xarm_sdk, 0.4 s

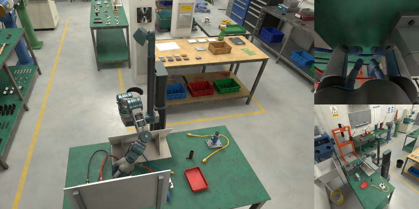R 246 647 59, 54 13 -83, 56 68 47, 37, tips 0 -28 158, 28 0 158, 0 28 158, -28 0 158. Base. Camera 194 1364 1271, -19 -73 -66, -98 22 4
arm.set_servo_cartesian([245.7, 646.9, 59.3, 150.4, 17.5, 130.9])
arm.set_gripper_position(195)
arm.move_thumb(0.0, -28.0, 157.8)
arm.move_index(28.1, 0.0, 157.9)
arm.move_middle(0.0, 27.8, 157.7)
arm.move_ring(-27.8, 0.0, 157.7)
base.move(0.0, 0.0, 0.0)

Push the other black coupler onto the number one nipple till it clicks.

arm.set_servo_cartesian([243.4, 622.7, 117.1, 153.8, 13.0, 132.0])
arm.set_gripper_position(194)
arm.move_thumb(0.0, -28.3, 157.9)
arm.move_index(27.7, 0.0, 158.0)
arm.move_middle(0.0, 26.9, 157.6)
arm.move_ring(-28.2, 0.0, 158.0)
base.move(0.1, 0.0, 0.0)
